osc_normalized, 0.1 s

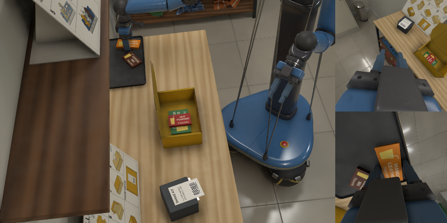R 401 -622 20, 0 1 -100, -85 -53 0, 64. L 492 239 286, 81 2 -59, 1 -100 -2, 35. Base. Camera 1500 701 1580, -44 -44 -78, -64 77 -8

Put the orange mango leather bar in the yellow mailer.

[0.000, 0.000, 0.000, 0.000, 0.000, 0.000, -0.36, 0.000, 0.000, 0.000, 0.000, 0.000, 0.000, 0.25, 0.000, 0.000, 0.000]
